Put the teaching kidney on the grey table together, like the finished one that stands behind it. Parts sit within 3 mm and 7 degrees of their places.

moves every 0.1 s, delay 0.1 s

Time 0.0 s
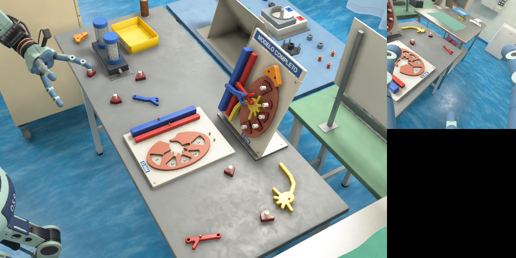C547 R412703485576528441436513424142t500418647i571541647m429541647e359618467

hold
B503499500
B512497500
B524494500
B536491500
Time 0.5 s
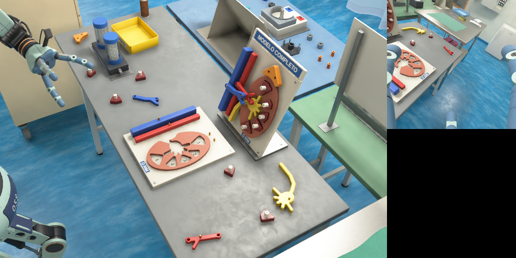C547 R416703484576528441436514424142t500418647i571541647m429541647e364618467

B546488499
B553486499
B558485500
B559484500
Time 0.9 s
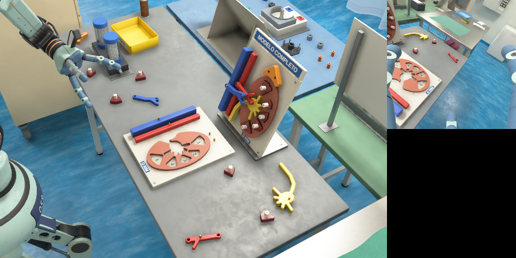C547 R440703483576528441436513424142t500418647i571541647m429541647e388618466

B561484499
B559485499
B555486500
B548488500
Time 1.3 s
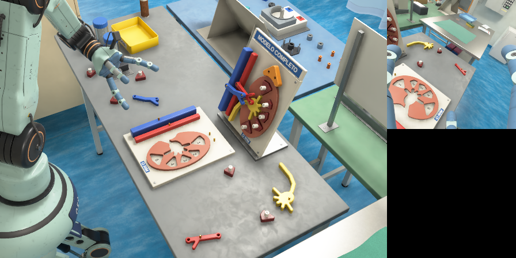C547 R464703481575528441436513425142t500418647i571541647m429541647e408618464

B537490500
B527493500
B516496500
hold
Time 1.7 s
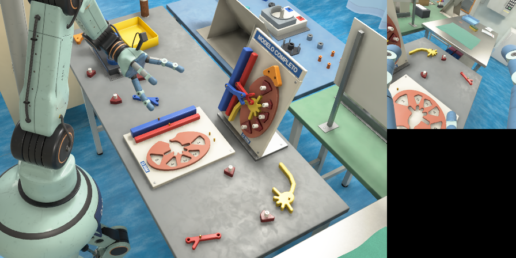C547 R481703480575528441436513425142t500418647i571541647m429541647e428618463

hold
hold
hold
hold
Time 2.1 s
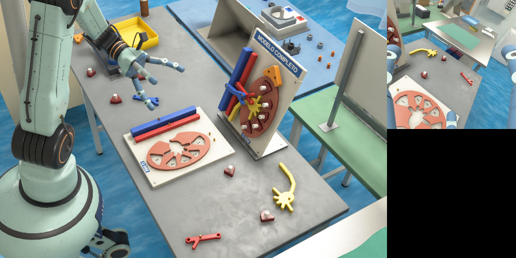C547 R480703480576528441436513425142t500418647i571541647m429541647e428618463

hold
hold
R504501497502500500500
R511502494504501500500t500502500i499499500m501499500
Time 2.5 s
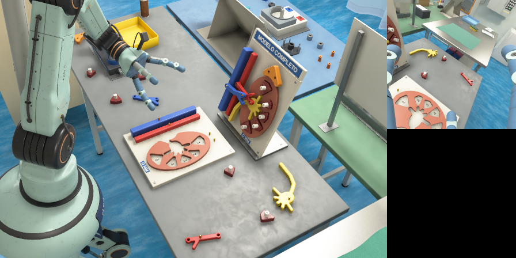C547 R481703480576529441436514425142t500418647i571541647m429541647e428617463

R519504490509503502500t500509503i488493504m512493504
R526506487516505504500t500504500i496498500m504498500
R532506483523508506500t500503499i497499499m503499499
R535506481528512508500t500506498i496498498m504498498
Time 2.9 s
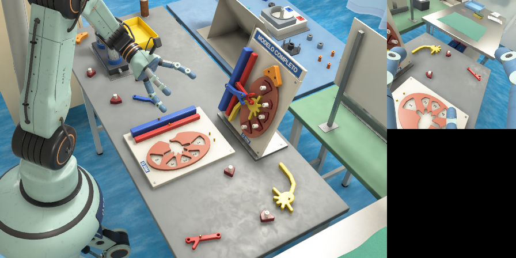C547 R490706475570542442430524432133t500424648i564537648m436537648e430616457

R535506481528516508500t500508500i497498500m503498500
R536507482527520507500t500508502i489493502m511493502
R537508482525525504500t500501500i498498500m502498500
R538508481521529500500t500507499i493496499m507496499
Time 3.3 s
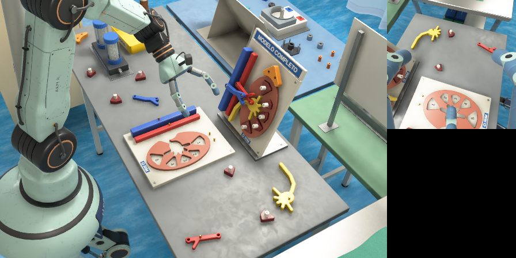C547 R507710466546573450411538474117t500432648i557533648m443533648e434613443

R539508480518532494500i494497498m506497498
R538509481515532489500t500508499i493496499m507496499
R536509481517529482500t500507500i491495500m509495500
R531508482519524476500t500508500i490494500m510494500
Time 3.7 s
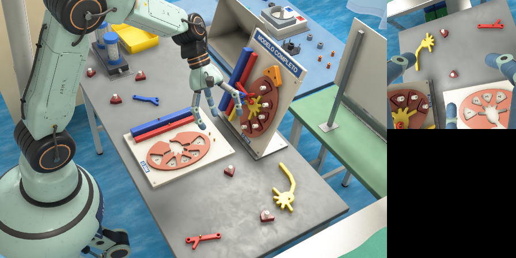C547 R522714458534580451416549522103t500439646i551529647m449529647e441616445

R529507482523521475500t500507500i496498500m504498500
R529508482527520477500t500507500i496498500m504498500
R530508482529521483500t500504500
R531508482530521491500t500506500i485491498m515491498
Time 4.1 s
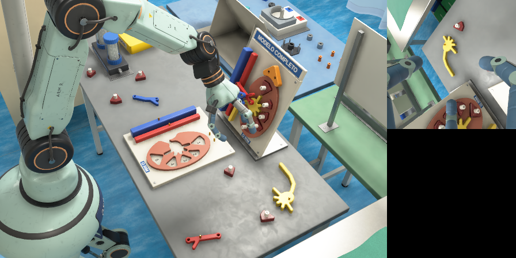C547 R536718450547582467450556566086t500448647i544525647m456525647e442615440

R532508482529522500500t500503500i498499500m502499500
R532507482525521507500t500513498i486492497m514492497
R534507483521520513500t500501500i506503500m494503500
R535507484518519518500t500498500
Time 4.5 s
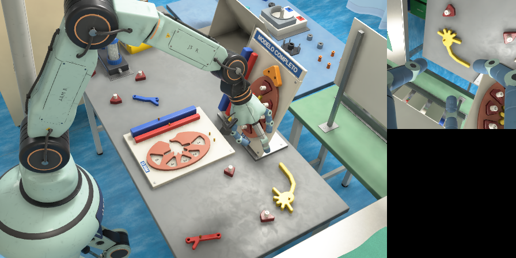C547 R550721442537592488478522595065t500457646i534520646m466520646e450618436

R536508484513517521500t500494501i508505501m492505501
R536509483509515521500
R535509483505510516500
R531508484502504509500
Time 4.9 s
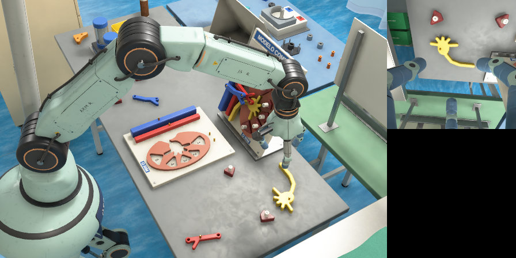C547 R566725434504600500500500600079t500452647i541524646m459524646e480640431

R522506488500501504500
R513504493500500501500
R506502497
hold
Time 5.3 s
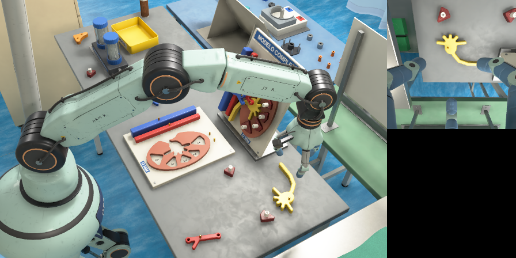C547 R573727430500600500501500600079t500452647i541524646m459524646e487650430

hold
hold
R500502500
R499508500e499509500
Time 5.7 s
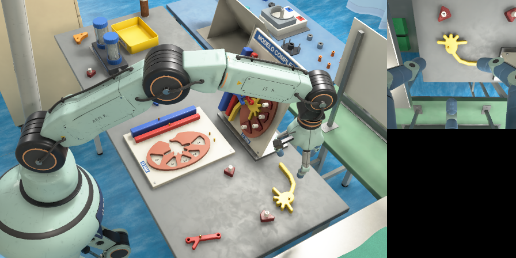C547 R573728430500600500501500600079t500452647i541524646m459524646e487650430

R499515500e499519500
R498520500e499527500
R499521500500500500500e499528500
R501525500e500528500
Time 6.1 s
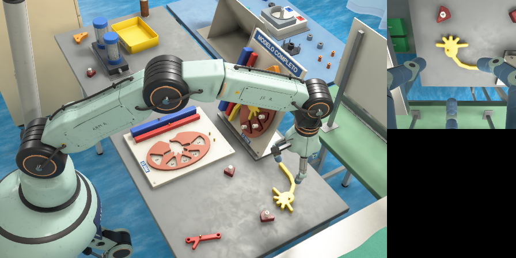C547 R572737430500600500501500600079t500452647i541524646m459524646e487661430

R502523500e500524500
R501519500e500522500
R500517500e499520500
R500519500e499520500
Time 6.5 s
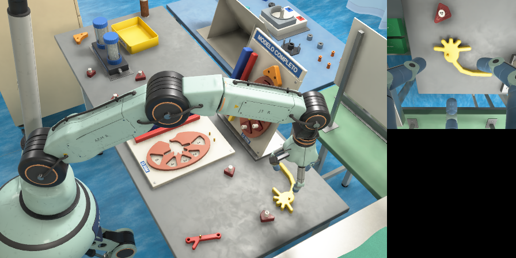C547 R573745430499600500501500600079t500452647i541524646m459524646e487669430

R501518500e500520500
R501518500e500519500
R500517500e500517500
R500517500e499517500
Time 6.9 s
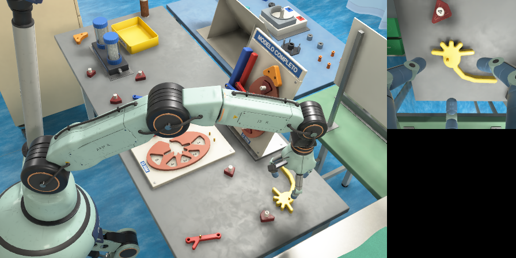C547 R573754430500600500501500600079t500452647i541524646m459524646e487679430

R500517500e500518500
R500518500e500518500
R500517500e500517500
R500513500e499515500
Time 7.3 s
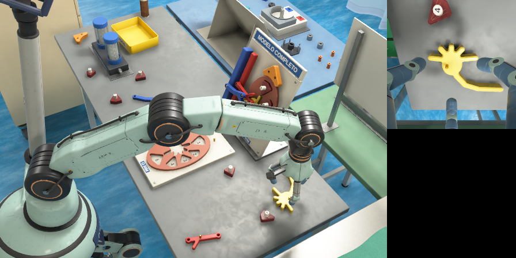C547 R573761430499600500501500600079t500452647i541524646m459524646e487685430

R500506500e499509500
Re499504500
hold
hold
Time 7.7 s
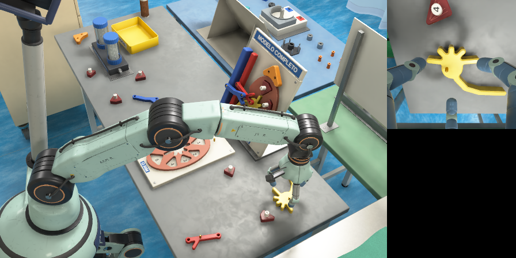C547 R573763430500600500501500600079t500452647i541524646m459524646e487690430

hold
R499504498
R499508497500500499500
R499512497
R499516498
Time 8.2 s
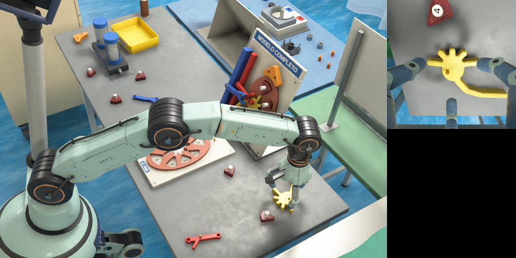C547 R573765429500600500501500600079t500452647i541524646m459524646e486689429

R500517499
R500516500
R500511500
R499508500t500506500i495497500m505497500
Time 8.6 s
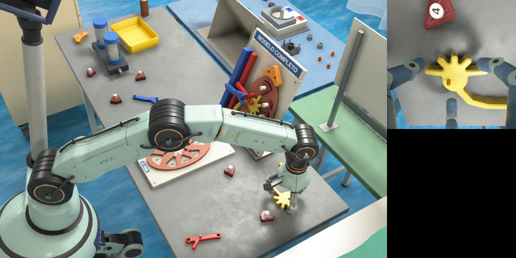C547 R573771429501600500501500600079t500452647i541524646m459524646e487690429

R500504500t500512500i490494500m510494500
Rt500512500i490494500m510494500
Rt500511500i490494500m510494500
Rt500503499i496497499m504498499
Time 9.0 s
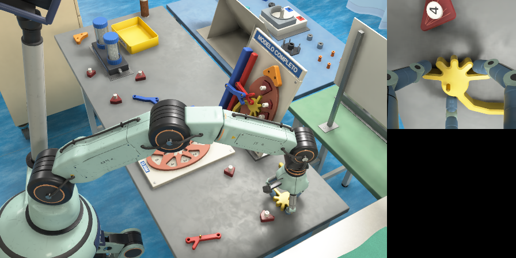C547 R573773429500600500501500600062t500462647i534520647m466520647e487691429

Rt500504498i493496498m508496498
Rt500507497i489494496m512493496
hold
Rt500508498i488495497m514493496
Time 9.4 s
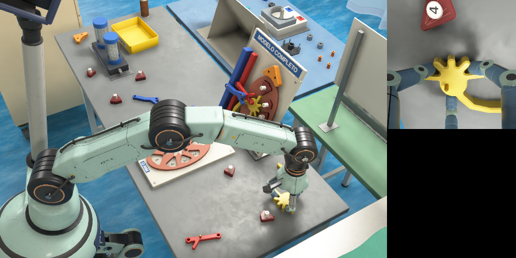C547 R573773429500600500501500600053t500467645i530516646m468518646e487691429

R500497500
R500494500
R500491500t500507499
R499489500
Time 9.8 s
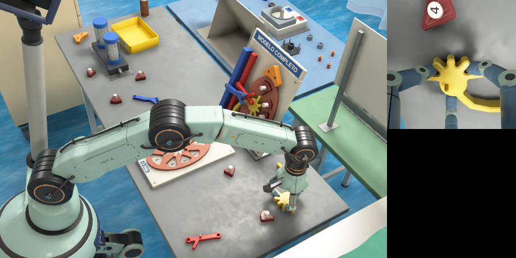C547 R573772429501600500501500600051t500468645i530515646m469518646e487690429

R499489500
R500491500
hold
R500498500
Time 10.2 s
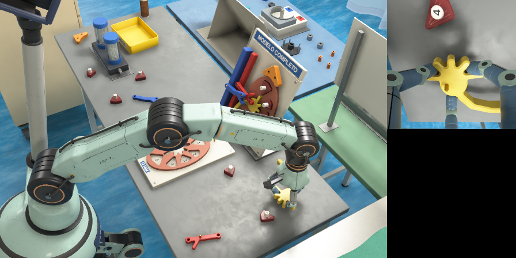C547 R573768429501600500501500600051t500469646i530515646m469518646e486689429

hold
hold
R499495499
R496489498500498500500
R487482499500495500500
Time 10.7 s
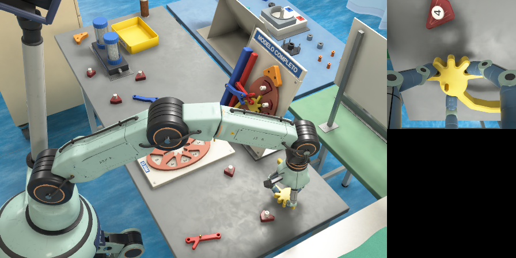C547 R572766429500600500501500600051t500469646i530515646m469518646e485687429

R476477502500491500500
R463478509500485500500
R452482516500480500500
R449487520500476501500
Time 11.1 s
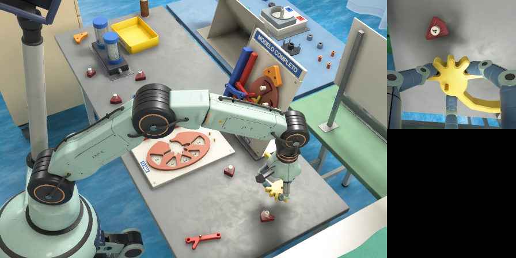C547 R559757431501600500483500599051t500469646i530515646m469518646e472670431

R449491524500472501500
R451494525501471501500
R450495527501469501500
R452497528500469500500
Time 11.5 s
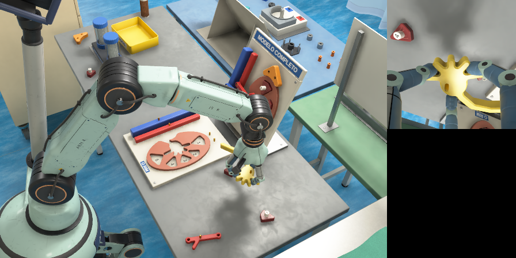C547 R540754440501600501448500586051t500469646i530515646m469518646e458660433

R453499530500468500500
R454500530501469501500
R455500531501471501500
R454502534501473501500
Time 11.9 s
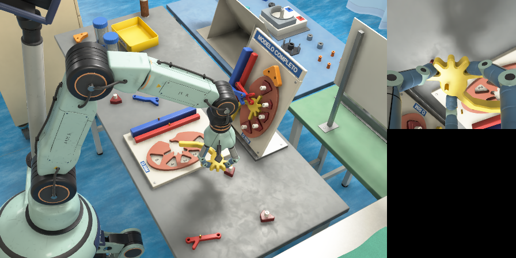C547 R516753455501600501412500547051t500469646i530515646m469518646e439650434

R454504536501475501500
R457507537501480500500
R460510539501484500500
R470515535500491501500
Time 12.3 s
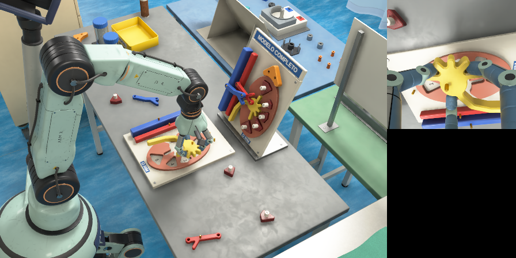C547 R499755469501600501401501517051t500469646i530515646m469518646e432648434

R482518528
R493517517501500501500
R499513507
R500507502
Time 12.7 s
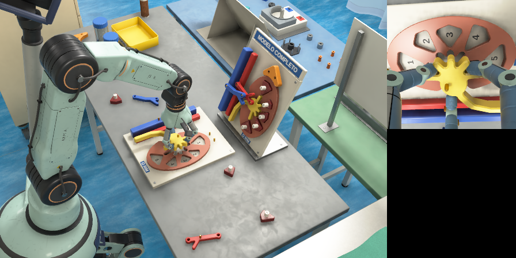C547 R490763481500600501400500508051t500469646i530515646m469518646e435649437

hold
R500500500
hold
hold
R501501500
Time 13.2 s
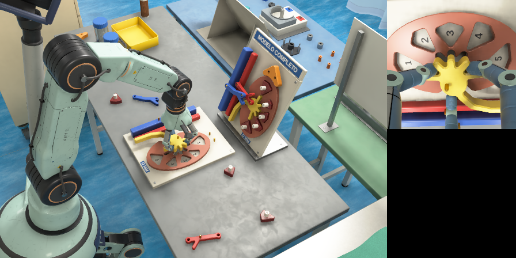C547 R490764482500600502400500509051t500469646i530515646m469518646e435649437

R501503500
R500506500499500501500
R500507500
R500507500499500500500
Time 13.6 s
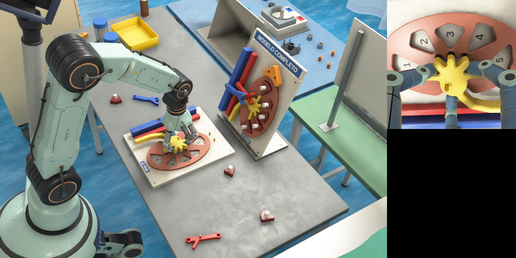C547 R490766482499600501400499509051t500469646i530515646m469518646e436649438

R500506500
R500505500
R500503500
R500502500
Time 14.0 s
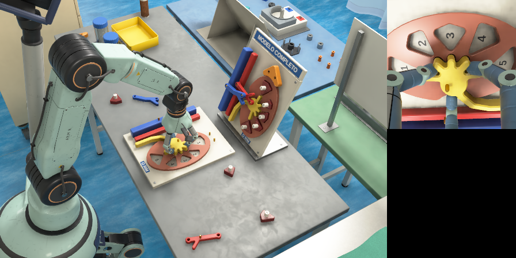C547 R490768482500600501400500509050t500470645i530515646m469518646e437650439

R500502500
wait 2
R500503500
R500505500
Rt500501499i493499498m508495498
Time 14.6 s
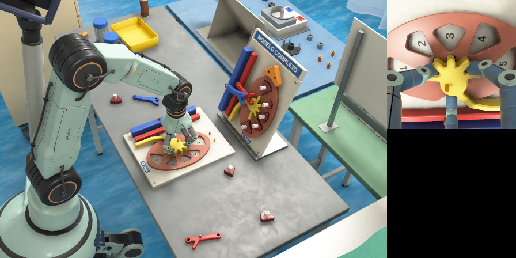C547 R490769482500600500400500509050t500469646i529515646m469518646e438650440

Rt500492501i502504501m499500500
Rt500486501i509508501m493504501
Rt500486501i510509501m492505500
Rt500487501i511509501m492505500
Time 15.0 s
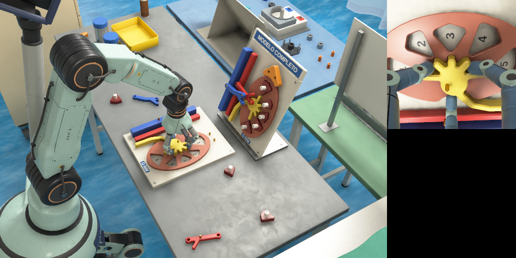C547 R490769482500600501400500508060t500462646i532517646m466519646e438650440

Rt500491500i509507501m493504500
Ri508506501m498501500
R500502500i507505501
R499497500t500503500i499499501m504497500
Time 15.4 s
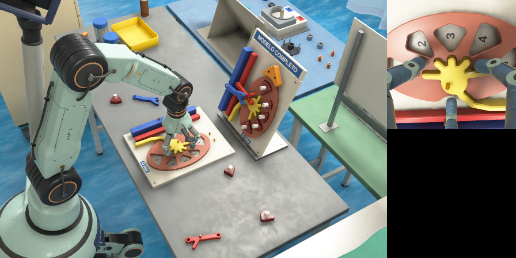C547 R490769482500600500400500509078t500451646i539523646m460523646e438650440

R500490499501500499500t500509499i491494499m509494499
R504478496503501496500t500513499i483490497m514492498
R510470493506502490500t500509499i489493498m509495498
R519471487510505481500t500504501i499499501m502499501
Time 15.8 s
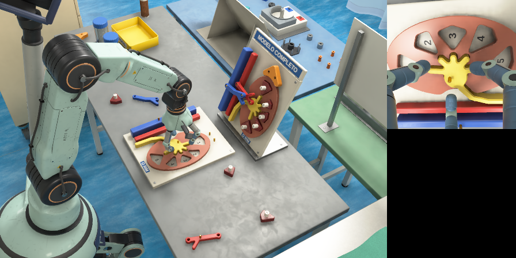C547 R492760480507600505401507510053t500462645i528516645m471516645e431647434

R528477481513507474500t500508501i498499502m503498502
R538483476512509474500t500510501i499499502m506497502
R545489474509511481500t500511501i492496501m510495501
R549495475502512497500t500508500i493496500m507496500
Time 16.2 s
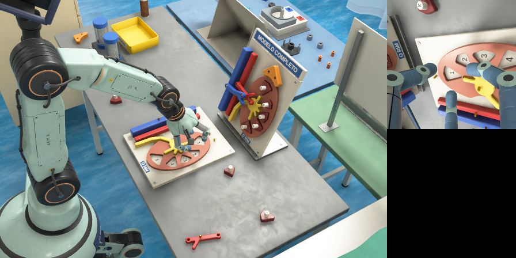C547 R506752472539591518409534524045t500470646i527516647m474515647e420645427

R548502476496511512500t500503499i494496498m505497498
R543508479492508522500t500505500i496498500m504498500
R536512483491506526500t500503499i497498499m504498499
R530517486493504523500t500506498i493496497m508496497
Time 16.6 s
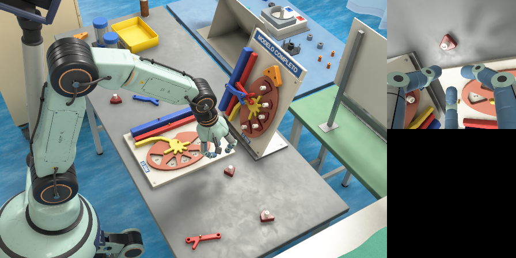C547 R526755461516599505408513536029t500478646i520511646m481511646e443652436

R523521490495502516500t500501500i499499500m501499500
R512518494497501508500t500504499i496498498m504497498
R505514497t500498501i502501501m498501501
R501507499t500503499i496498499m504497499
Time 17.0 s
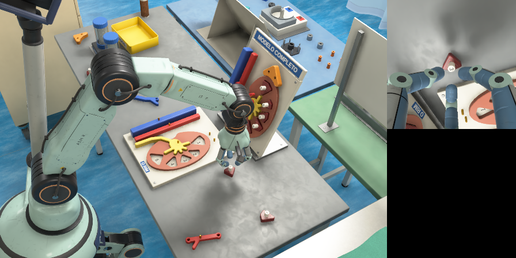C547 R533763458500600500407500538020t500481645i516509645m485508645e457660439

R501502500500500500500t500499501i501501501m499500501
Rt500504499i496498499m504498499
Rt500498501i503502502m496503502
hold
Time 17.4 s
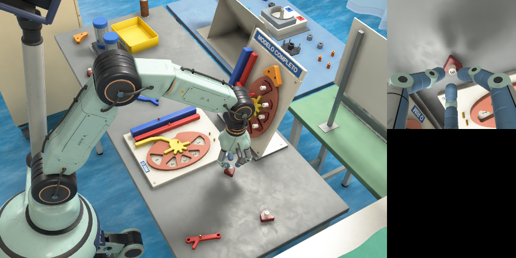C547 R533763458500600500407500538018t500482645i515509645m487508645e458660439

R499503500
R499508500
R500512500
R500514499m499500500
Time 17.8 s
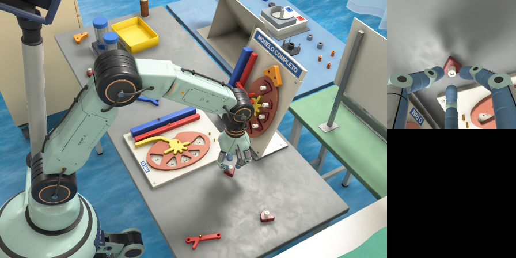C547 R533765458500600500407500538025t500479646i518511647m483510647e458660439

R500511499
R500507500t500504500i496497500m505497500
Rm505497500
Rt500504500i496497500
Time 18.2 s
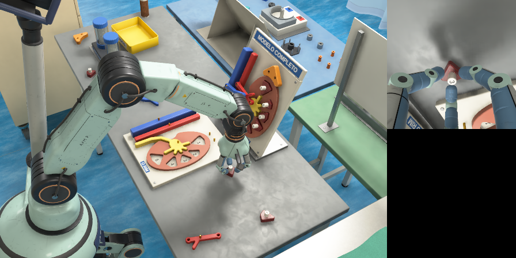C547 R533770457500600500407500538020t500482646i516509647m485509647e460662439

R500500500t500504500i495498500m505497500
Rt500504500i495498500
Rt500504500
Rt500502499i496497497m505497497
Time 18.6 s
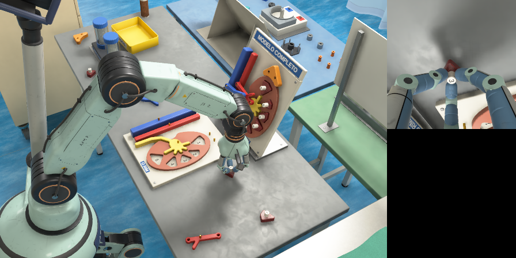C547 R533770457500600500407500538011t500486646i512507647m489506647e460662439

Rt500506496i490494493m511494493
Rt500511494i485491490m516491490
R500497500t500511494
R500494500i486493492
